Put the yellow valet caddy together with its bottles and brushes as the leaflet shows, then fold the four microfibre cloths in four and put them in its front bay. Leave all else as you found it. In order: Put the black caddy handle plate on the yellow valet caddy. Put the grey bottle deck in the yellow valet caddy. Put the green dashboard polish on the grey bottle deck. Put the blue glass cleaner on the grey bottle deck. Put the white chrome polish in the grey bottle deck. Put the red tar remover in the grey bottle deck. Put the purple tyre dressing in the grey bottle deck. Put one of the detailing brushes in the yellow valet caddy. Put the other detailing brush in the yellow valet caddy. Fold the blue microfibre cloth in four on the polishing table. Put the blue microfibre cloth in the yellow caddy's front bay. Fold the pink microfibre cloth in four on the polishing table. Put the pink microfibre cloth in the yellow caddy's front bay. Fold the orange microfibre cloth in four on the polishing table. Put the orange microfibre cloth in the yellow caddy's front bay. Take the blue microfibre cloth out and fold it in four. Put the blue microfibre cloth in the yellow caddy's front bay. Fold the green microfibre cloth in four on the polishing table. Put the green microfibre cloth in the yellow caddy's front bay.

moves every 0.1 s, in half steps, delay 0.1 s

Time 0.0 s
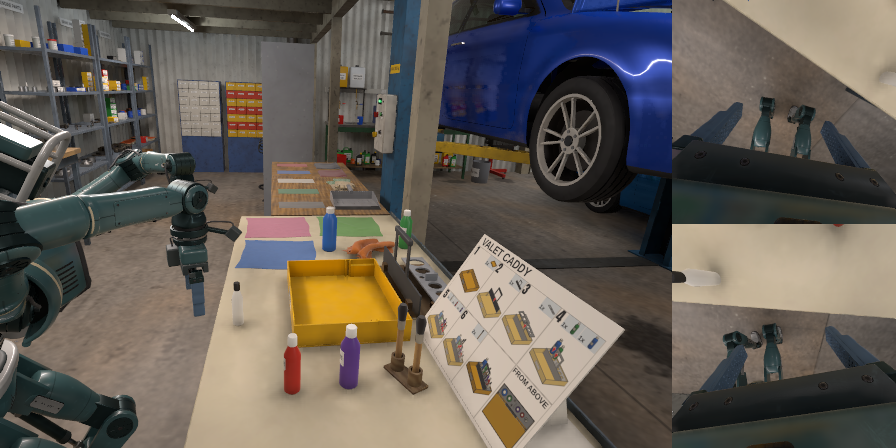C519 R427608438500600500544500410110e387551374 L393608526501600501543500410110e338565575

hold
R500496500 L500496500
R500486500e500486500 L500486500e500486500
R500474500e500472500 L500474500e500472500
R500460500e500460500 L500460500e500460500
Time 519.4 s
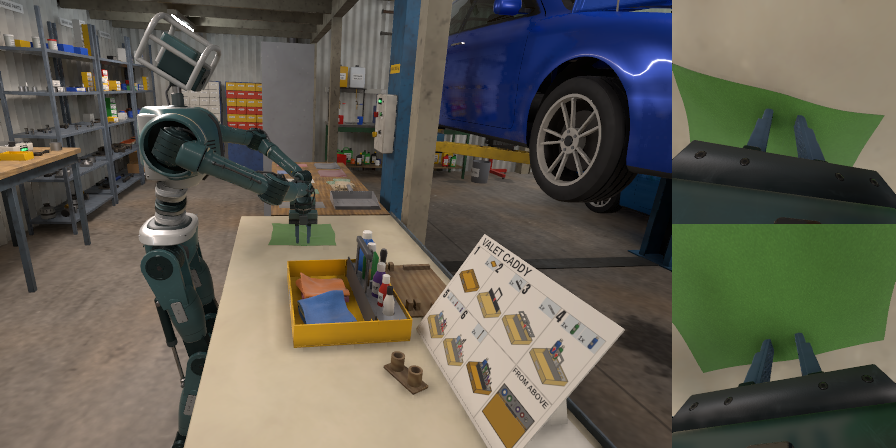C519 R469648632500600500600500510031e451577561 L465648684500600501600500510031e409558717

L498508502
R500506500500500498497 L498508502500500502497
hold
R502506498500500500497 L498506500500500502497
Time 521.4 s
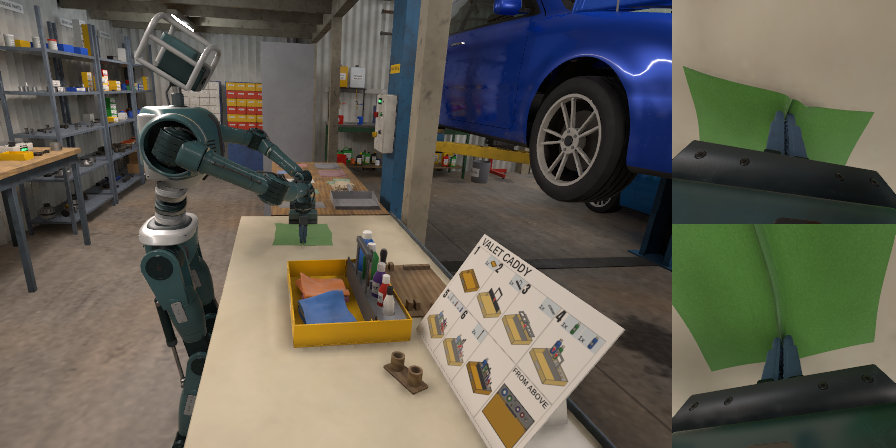C519 R469648632500600500600500510002e451577561 L465648684500600501600500510002e408558717

R502508498 L498506500
hold
R502508498500500500506 L498508502500500502506
hold
R502506498
hold
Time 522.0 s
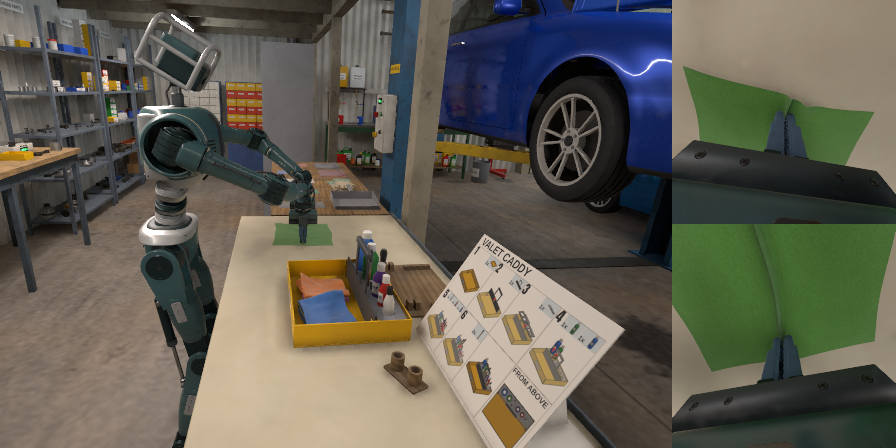C519 R469648632500600500600500509002e451577561 L465648684500600501600500510003e408558717

hold
R500484500498500500490 L498484500498498502490
R500462500498498500500 L498462500
R500446502 L502446500
R500444500 L500444500
R500444500 L502444500500498500500
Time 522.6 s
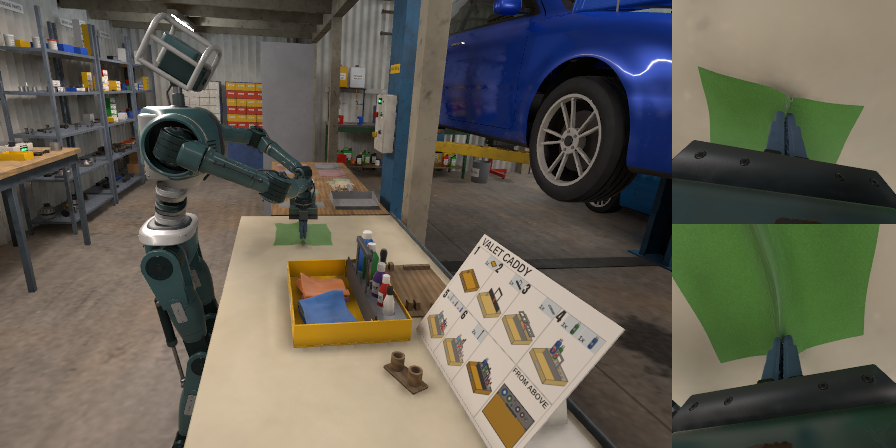C519 R469642632500600500599500510002e452575560 L465641684499600500599501510002e407555719

R500446500498498500500 L500446500
R502446498 L500446498
R504446498500498500500 L502446498
R504446496 L502448496500498500500
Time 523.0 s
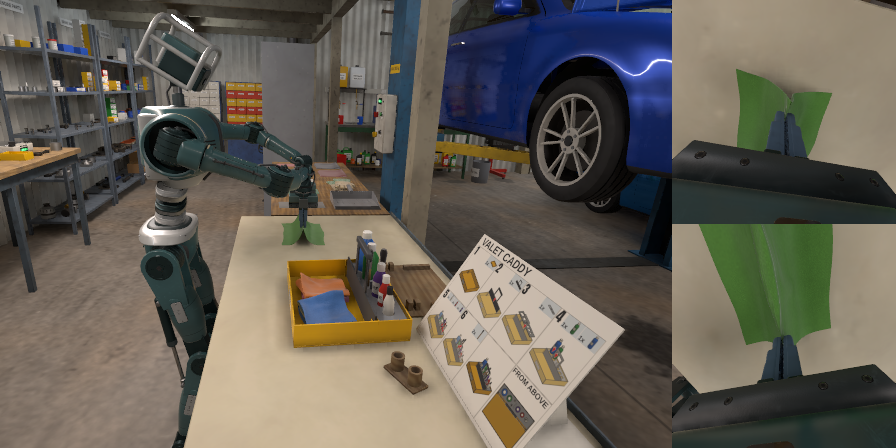C519 R469630632500600499599500511002e454570559 L465630684500600500599500511002e405551721

R505448493 L503448494
R509450489e511470489 L505450487
R512454483500498500500 L508454483
R518464474 L515462472500498500500
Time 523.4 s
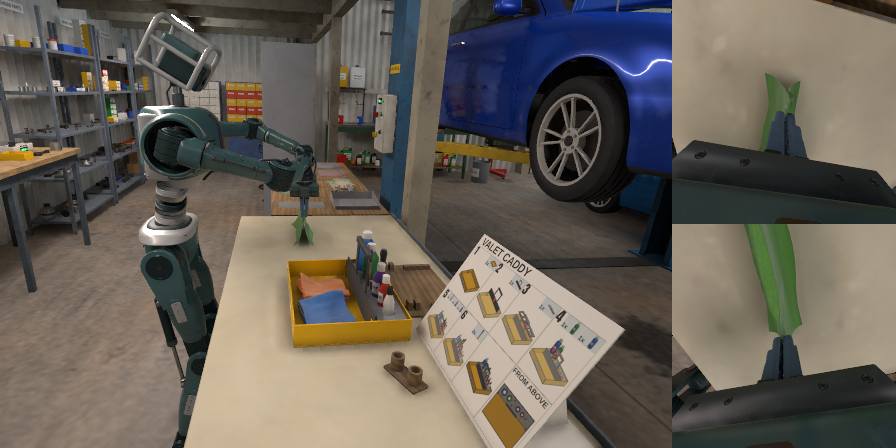C519 R470619630500600499599500512002e457564557 L466619682500600500599500512002e404547721

R523472466500498502500 L519472462
R528476457 L522478458e534486479
R530478457 L524480458
R530482457 L524482456500498500500
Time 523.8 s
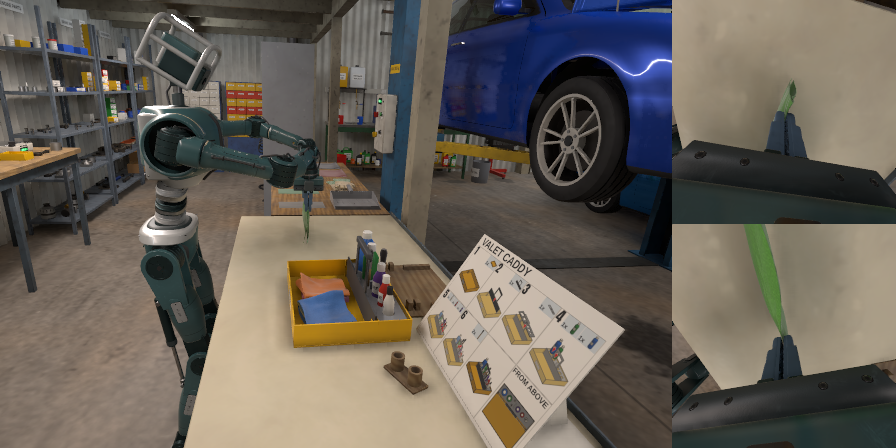C519 R475612623500600500599500513002e458561550 L469612675500600500599500513002e409544718

R530488457500498500500 L524488456
R532494455 L528492455
R532498455498498500500 L528498455
R532498455 L528500453500498500500
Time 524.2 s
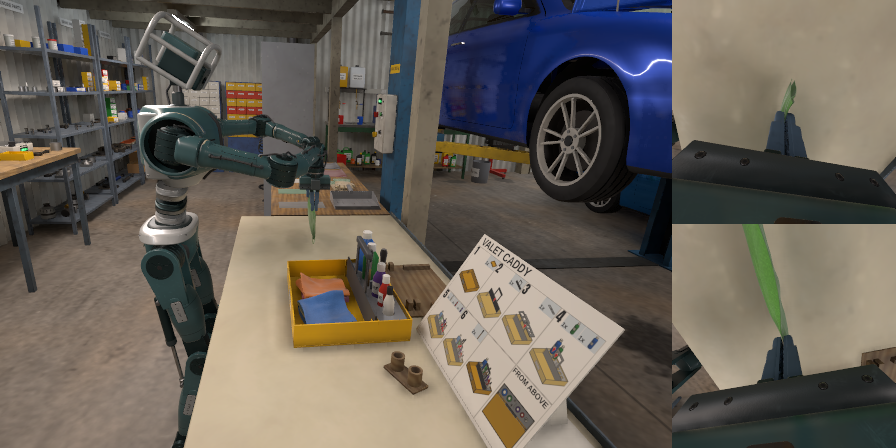C519 R481609614500600500599500514002e459559543 L474609666499600500599501514002e417543712

R532498457 L528500455
R532498455 L530500455
R532500455500498500500 L530500455
R534500455 L528500453500498498500
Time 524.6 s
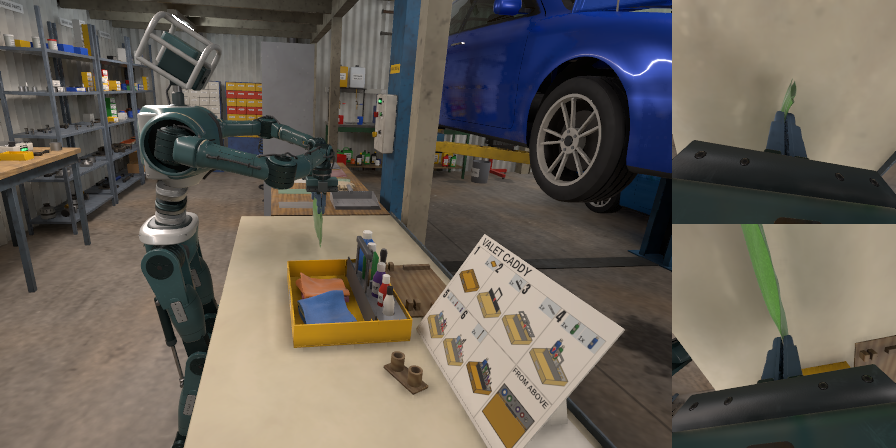C519 R488609605500600499599500514002e459558536 L480609656499600500599501515002e424544704

R534500457500498500500 L528500455
R534502459 L532504459
R539508462 L539508462498498500500
R541512464500498500500 L541512464
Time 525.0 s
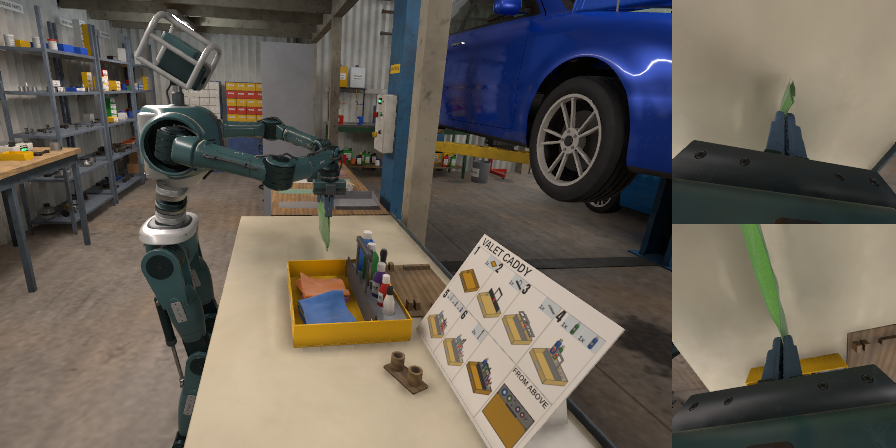C519 R494609596500600499599500516002e459558531 L486609647500600500599500516002e431544696

R539512468 L539512468
R524506480 L524508480
hold
R500500500
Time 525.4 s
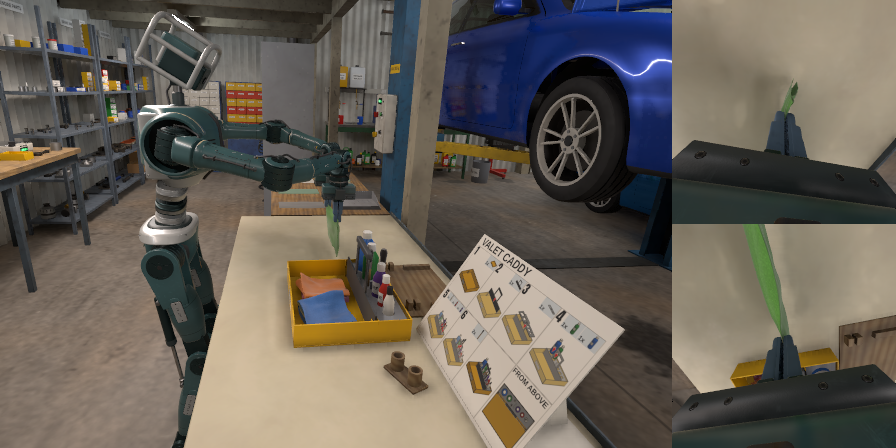C519 R502611589500600499599501517002e458558529 L494611641499600499599501517002e435546687

hold
L500500500
hold
hold
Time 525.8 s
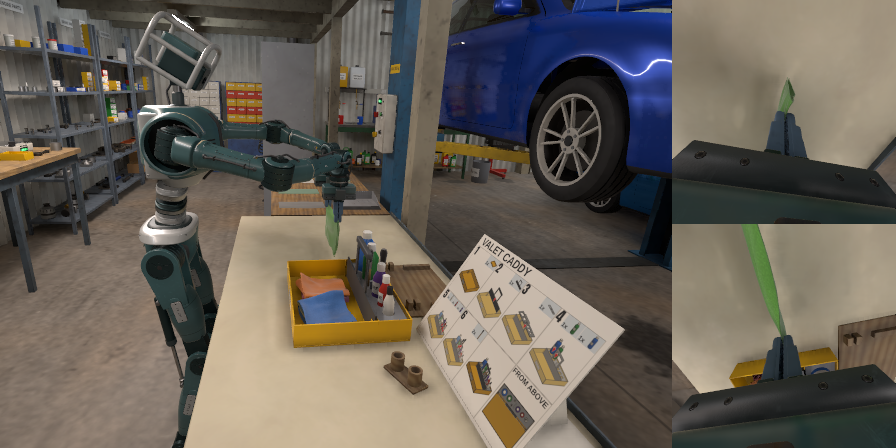C519 R502611589500600499599500517002e458558529 L494611641500600499599500517002e435546687

hold
hold
hold
hold
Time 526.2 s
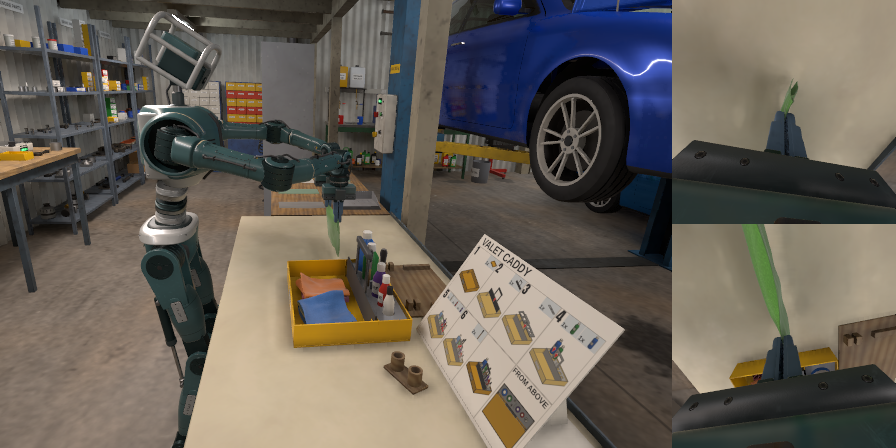C519 R502611589500600499599500517002e458558529 L494611641500600499599500517002e435546687

hold
hold
hold
hold
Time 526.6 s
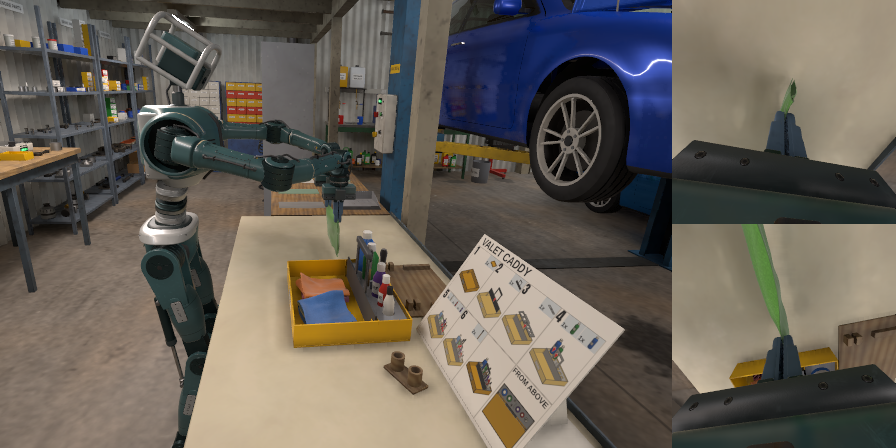C519 R502611589500600499599500517002e458558529 L494611641500600499599500517002e435546687

hold
hold
hold
hold
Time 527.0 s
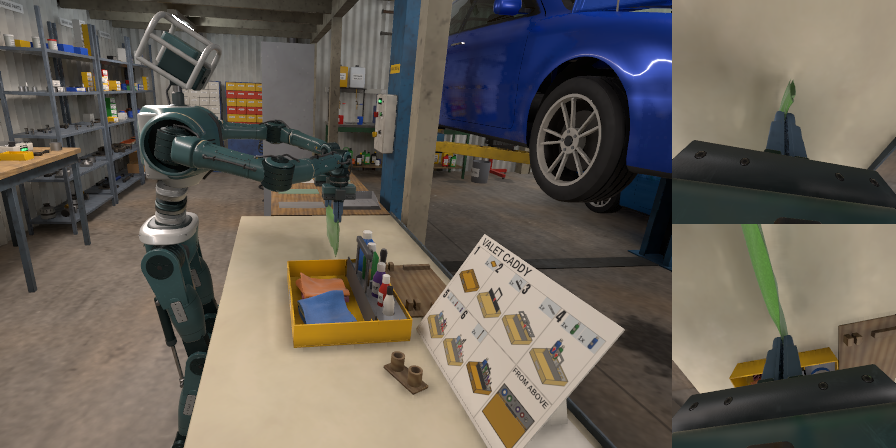C519 R502611589500600499599500517002e458558529 L494611641500600499599500517002e435546687

hold
hold
R494512499 L494510499502500500500
R488522497502500500500 L490520497
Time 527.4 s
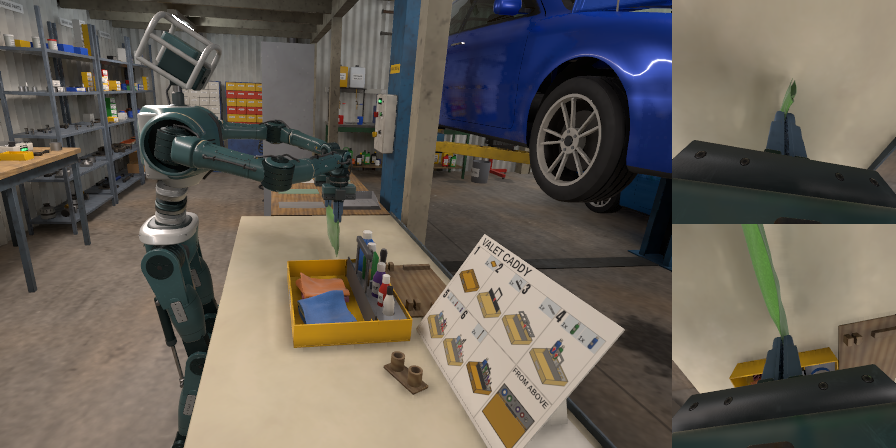C519 R502611589500600499599500517002e458558529 L494611641500600499599500517002e435546687

R484526498e497508484 L484526496
R484522496 L482522496e499502506
R480518496 L476516496
R476514496 L476510496
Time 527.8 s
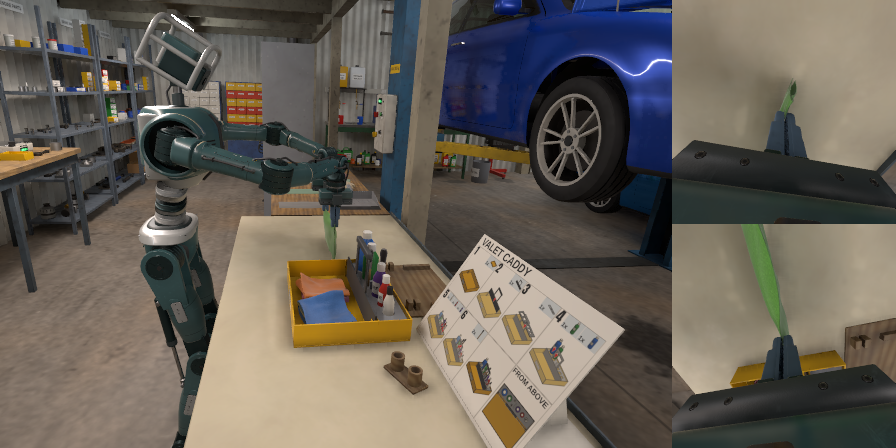C519 R499616589500600500599500517002e458560526 L491616640500600500599500517002e435548688

R471510495 L471510495
R471512495 L471512495502500500500
R471512495502500498500 L471510495502500498500
R471510495502500496500 L474510496502500496500
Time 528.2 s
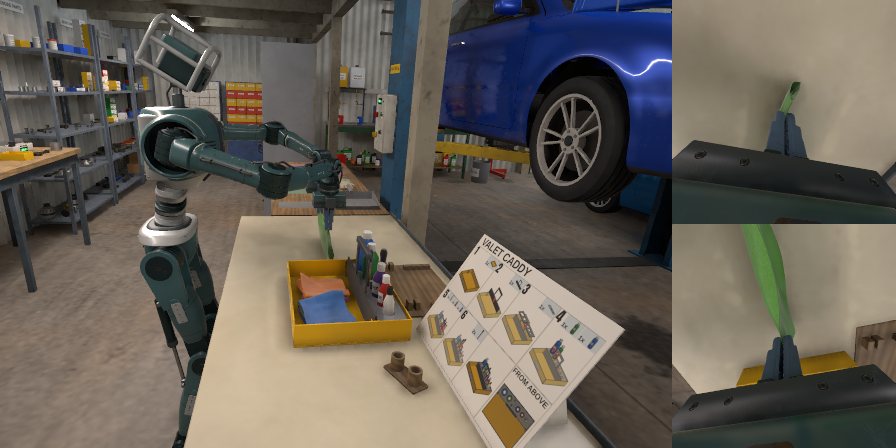C519 R493619588500600500599500517002e456562522 L485618639500600501599500517002e434548691

R471508495502500496500 L472510497500500496500
R473510494500500496500 L473510494500500496500
R476512496499500494500 L475512494501498494500
R476514496501500492500 L476512496503500490500
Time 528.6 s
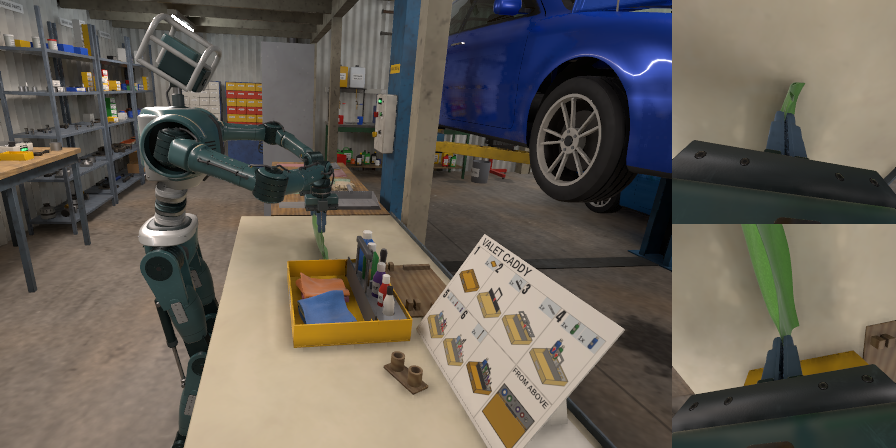C519 R488621587504600501599496517002e455564518 L479620638503600501599497516002e432548694

R476514496503500490500 L476512496501500488500
R475514494503500490500 L476512496501500490500
R476516496501500488500 L476516496503500490500
R478518496501500488500 L478518496503500488500
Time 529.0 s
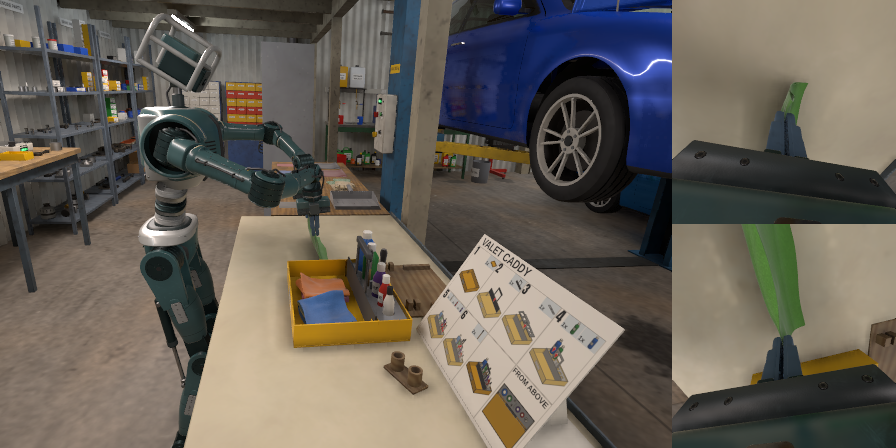C519 R482623586511599502598489516002e453566514 L474623637511599502598489517002e430548697

R478518496503498486500 L480518496503500486500
R480518496503498486500 L480518498503500486500
R480518496503500486500 L480516496503500486500
R480518496503500486500e489506485 L480518496503500486500
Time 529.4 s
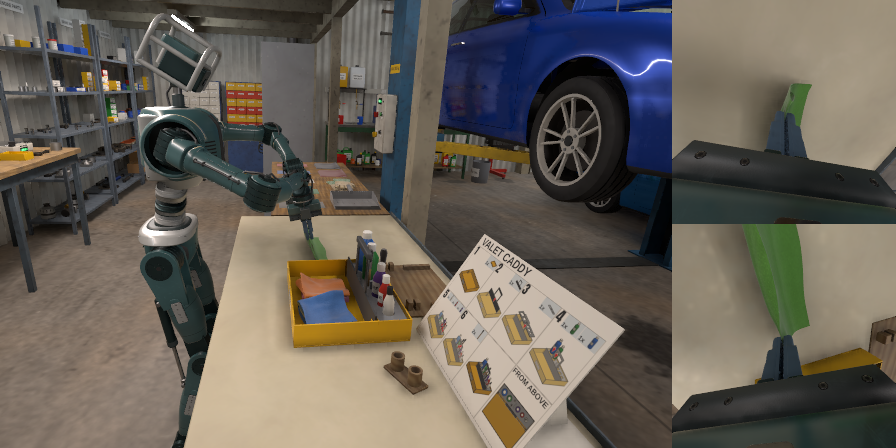C519 R478627585520598504596479517002e450568510 L470627637520598504596479516002e429550699

R482518498503500486500e489508487 L482518498503500486500
R482520498502500484500e489512489 L482520498502500484500
R482522498502500484500e489516489 L482520498502500484500
R482520496502500484500e489514489 L482520498502500484500
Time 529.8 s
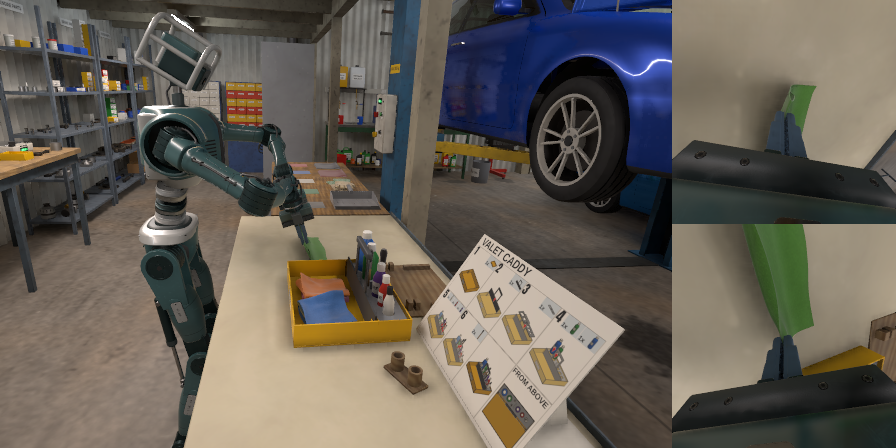C519 R474631585531595505594469516002e448570508 L466630636531595506594469516002e428552699

R482520496502500484500 L482520498504500484500
R484520496502500484500 L484520498504500484500
R484520496502500484500 L482520496502500484500
R484520498502500484500 L484518496502500484500
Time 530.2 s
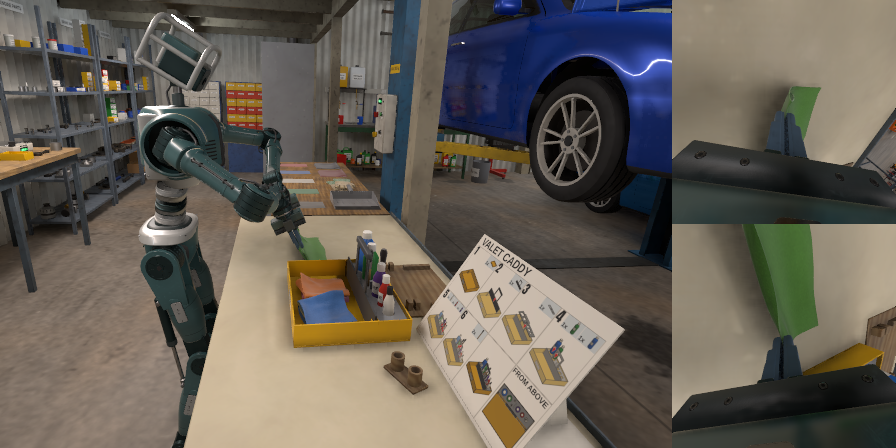C519 R470635584542590507589457515002e445574506 L462635635542590508589457515002e427556699

R482522498502500484500 L482520498502500484500
R484520498502500484500 L484520498502500484500
R484520496502500484500 L484520498504500484500
R484520496502500484500 L484520496505500485500
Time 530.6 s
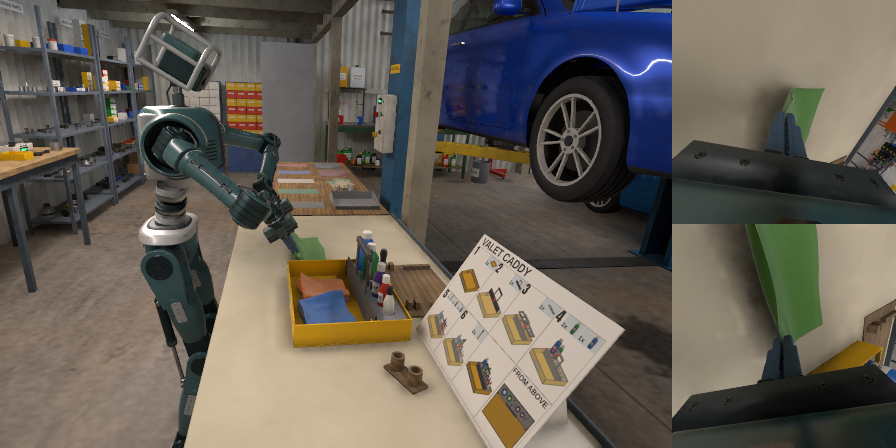C519 R467639583552585509584447514002e443578505 L459639635552585509583447514002e427562698

R482522498503500486500 L482520498503500486500
R482520498503500488500 L484520498503500488500e501522488
R490512499501500492500 L490514499501500492500e503510490
hold
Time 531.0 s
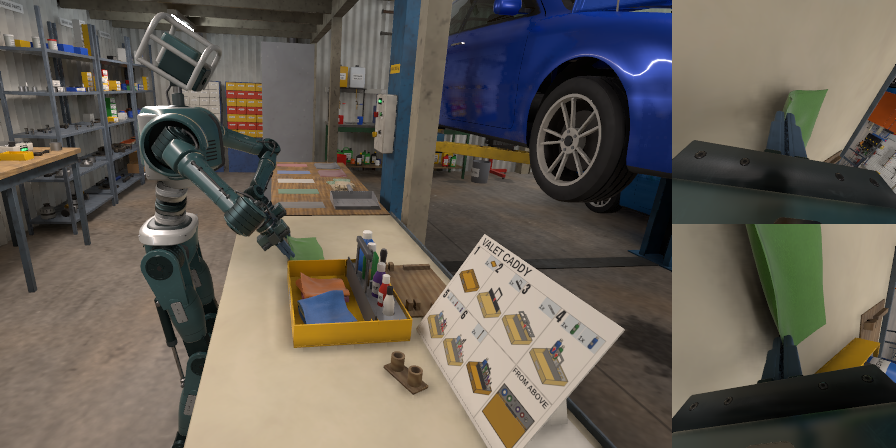C519 R463643583561579510578438513002e440583505 L455643634561579511578438513002e427567695

hold
hold
R500500500500500500520 L500500500500500500520
hold
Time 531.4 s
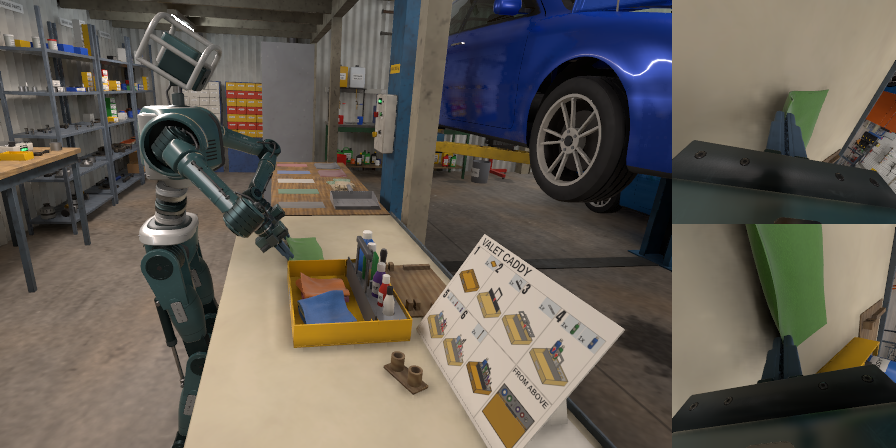C519 R463644583562578510577437513002e439583505 L455643634562578511577437513002e427568695

hold
hold
hold
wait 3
R486482497 L486482497
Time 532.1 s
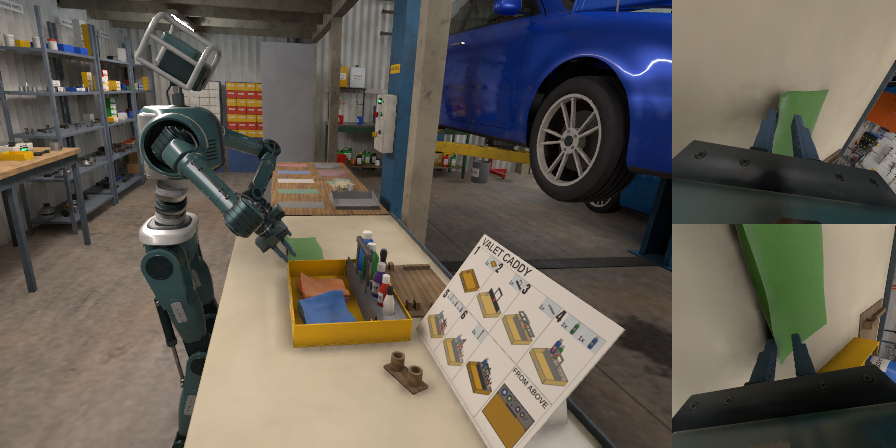C519 R463644583562578510577437513022e439583505 L455644634562578511577437513022e427568695

R474464496502502502500 L476466496500502502500
R478462502505510510500 L476462504503508506500
R493472511508520517500 L485468515503516512500
R502478518510526523500 L490470523504522518500
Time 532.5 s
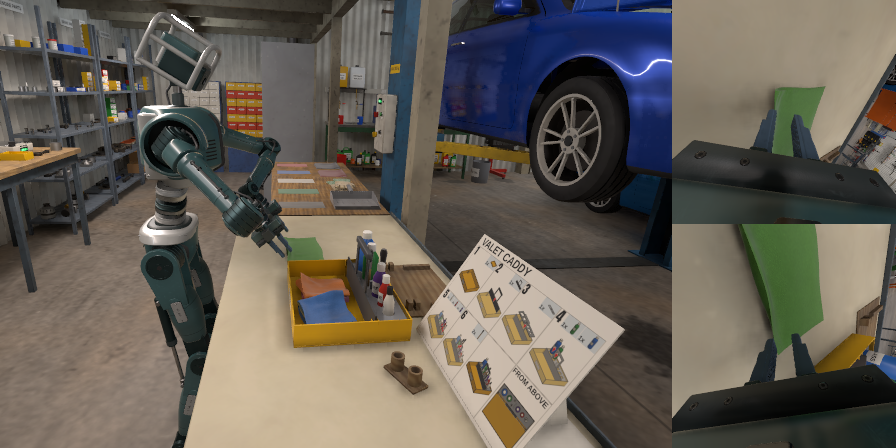C519 R459638582560579510579439510022e439583504 L451638634561579510578438511022e427565696

R504478520512528523500 L492470525502522520500
R504478518512526523500 L492470523502524520500
R504478518510526523500 L492470523502524520500
R504478518510526523500 L494470523504524520500
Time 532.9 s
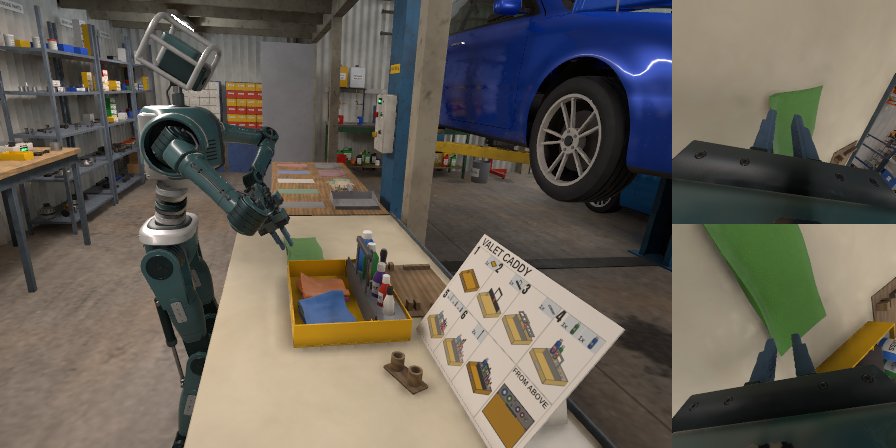C519 R459634586548587507588453490022e441583508 L449632639551586503586449497022e423554705

R504478518510526521500 L494472523504524518500
R506482518510528519500e512498521 L500478522501526510500
R508488519507532515500 L506484522498528502500
R510494523505534512500 L508490523498530500500e451494539
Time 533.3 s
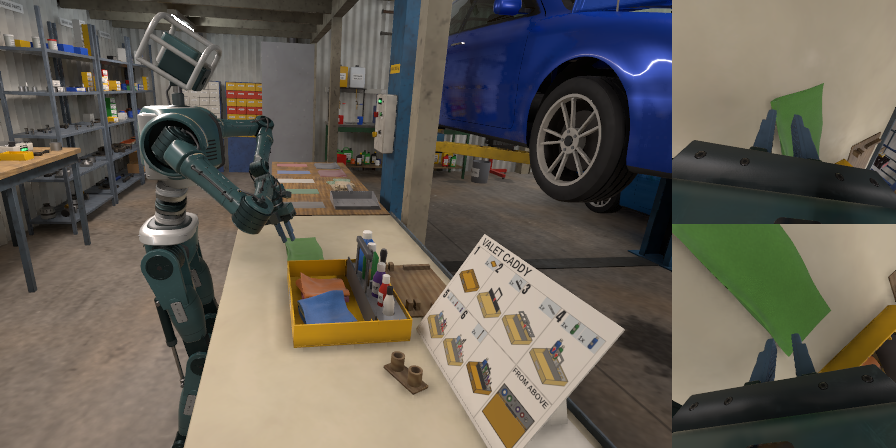C519 R460630590535594505590468469022e443583512 L448626643541591496589459480022e417543712

R510498523505534512500 L510490523498530498500e444504543
R512498521505534512500 L510490523496530496500e443504537
R514498521505534510500 L510490523496530496500e448500529
R512498523503534510500 L510490523498530498500e452500527
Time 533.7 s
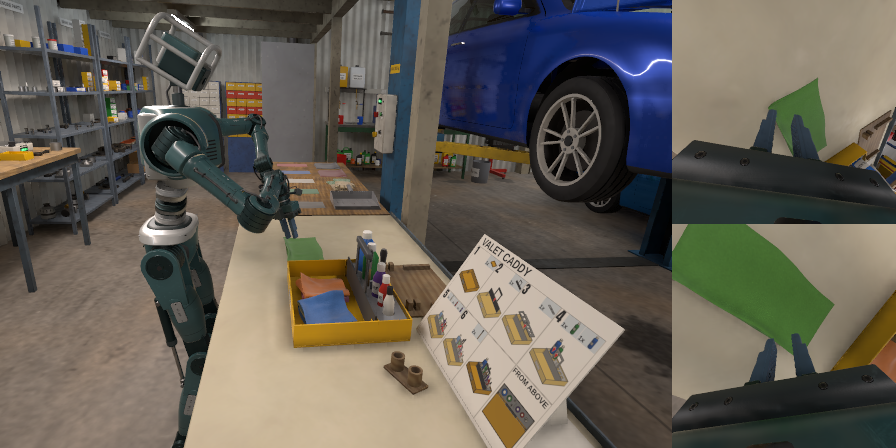C519 R463629594527596501582478447022e445585519 L450624648540591486582458462022e406543720

R512498523503534510500 L510492523498530498500e458502520
R512498523505534510500 L510492523498532498500e461496518
R512498521505534510500 L508492523498532496500e463494516
R512498521505534512500 L508490523498530496500e467500511
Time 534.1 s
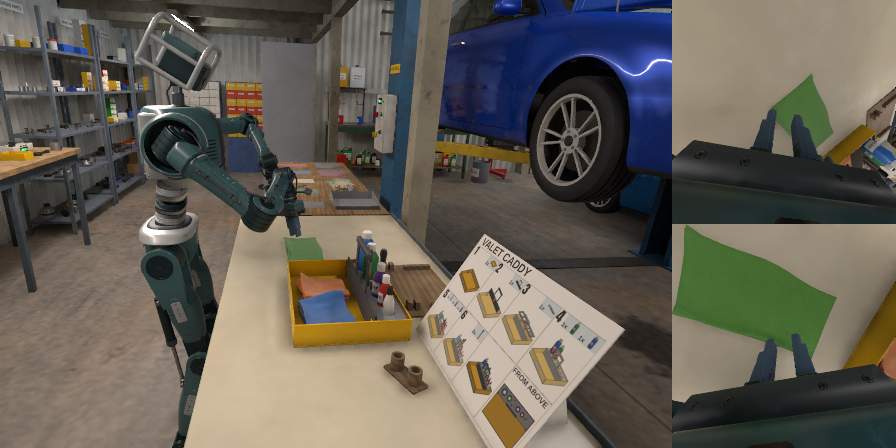C519 R465628599520598498568485428022e446587526 L452622653537590476572456446022e397542725

R510498523505534512500e502508518 L508490523498530498500e471500511
R510498523505534510500e503506532 L510490523498530498500e477496508
R512496525503534510500e507496529 L510488523498532496500e480492506
R512496525503534510500e511488527 L508490523498532496500
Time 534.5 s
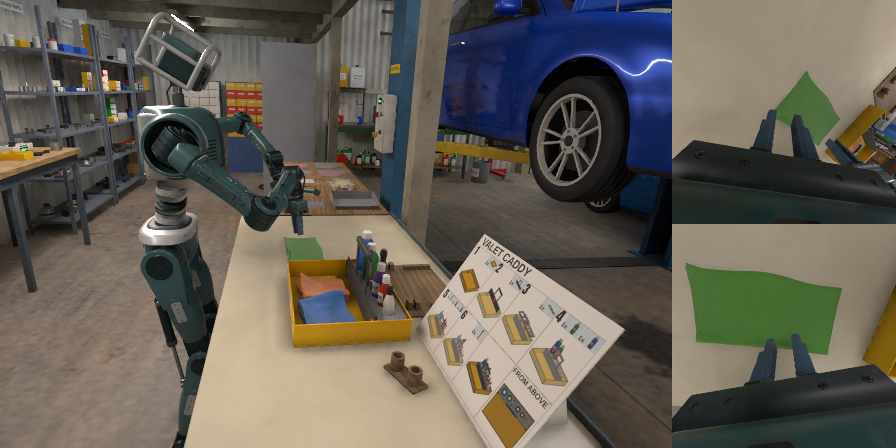C519 R468628603511599498548493413022e447588532 L454620658532589467558454433022e391542728

R512496523505534510500e510488523 L508490523498532496500
R512496523505534512500 L508490523498530498500
R512498523505532510500 L506490522498528498500
R507498515503520506500 L503494512498520498500
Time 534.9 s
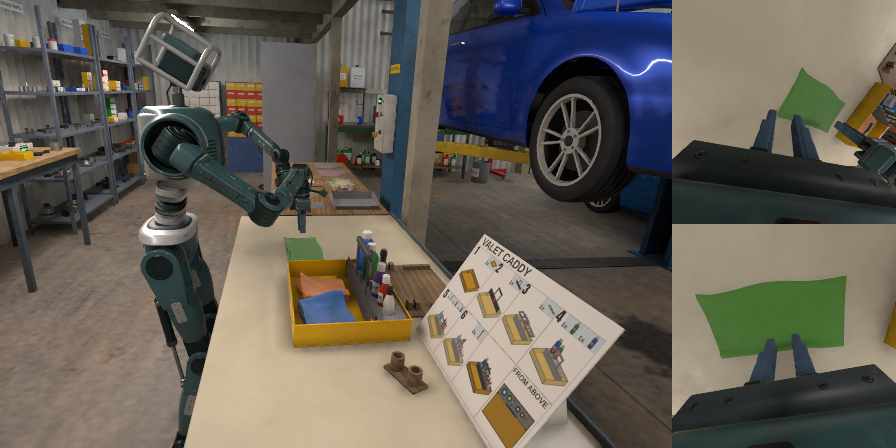C519 R470627608503600499526498403022e448586538 L456618663526587459541451423022e388541729

hold
L500500500
hold
R500502498500500500500
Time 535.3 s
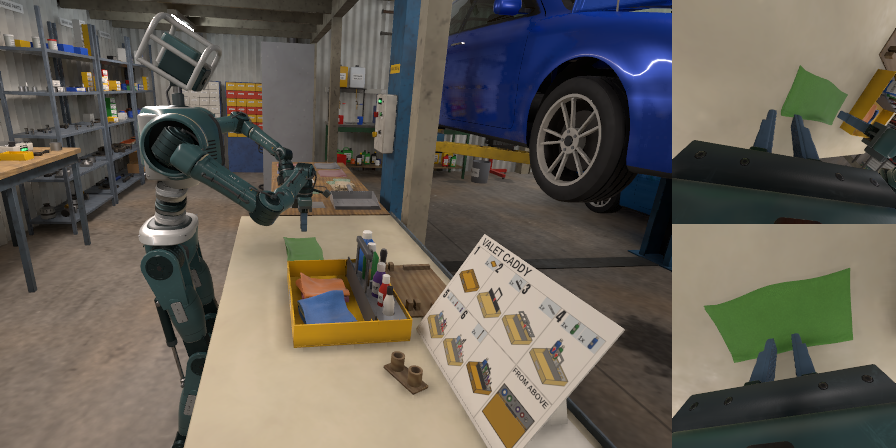C519 R471627610500600500517500401022e448587540 L456617664523587456533450420022e387541729

hold
R500500500
hold
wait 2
R500512500500500500540
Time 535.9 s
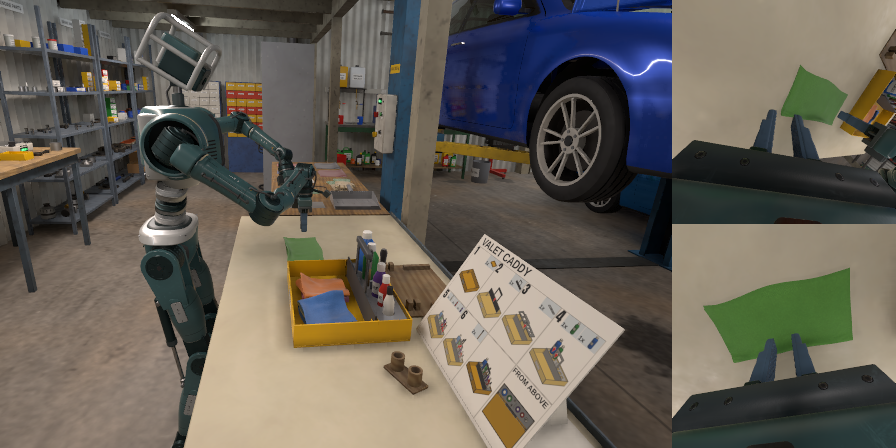C519 R471627610500600500517500401022e448587540 L456617664523587456533450420022e387541729

R500526500500500500540
R500534500500500500540
R500534502500500500536
R502532502
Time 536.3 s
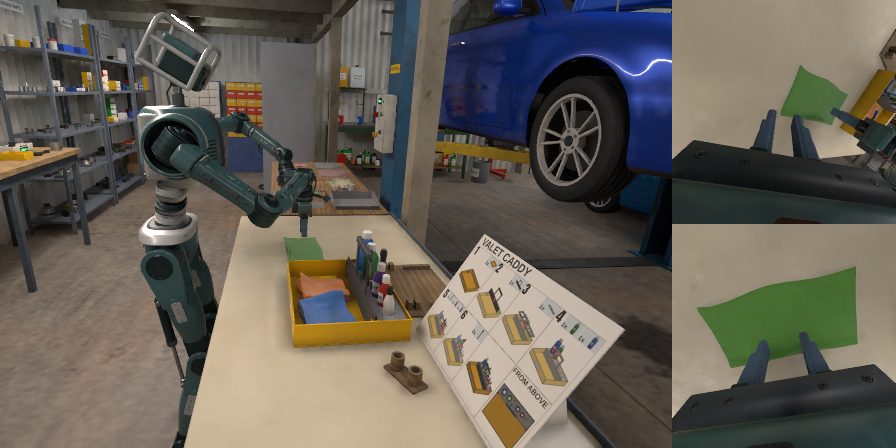C519 R471632610500600500517500401047e447588540 L456617664523587456533450420022e387541729

R500532502
R500532500
R500532500
R502530500
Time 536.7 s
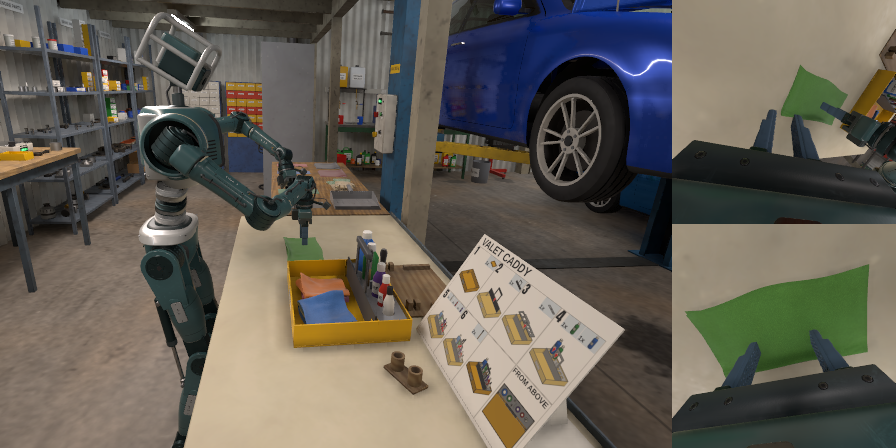C519 R471639610500600500517500401070e445590540 L456617664523587456533450420022e387541729

R500530502
R500532500
R500530500
R500518500
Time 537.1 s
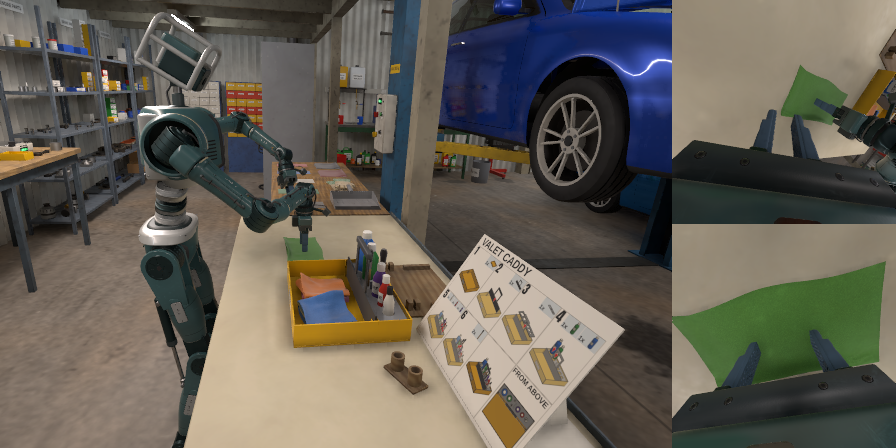C519 R471646611500600500517500401070e444592541 L456617664523587456533450420022e387541729

hold
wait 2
R500502500
R500506500
R500508500
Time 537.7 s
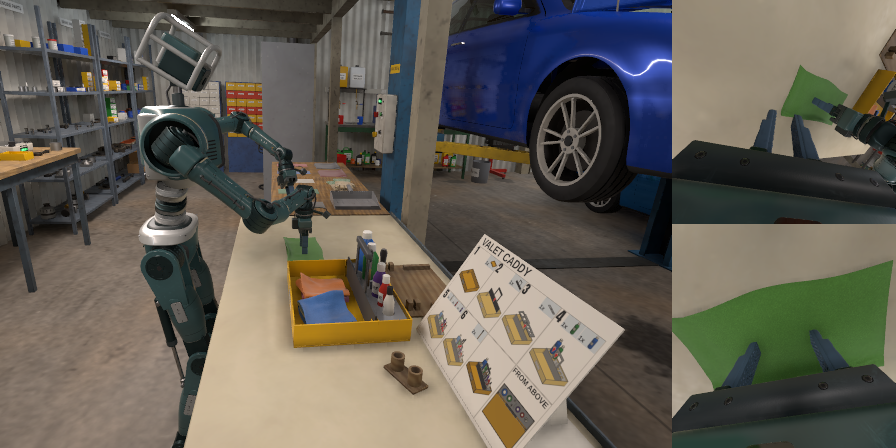C519 R471647611500600500517500401070e443593541 L456617664523587456533450420022e387541729

R500508500
R500510500
hold
hold
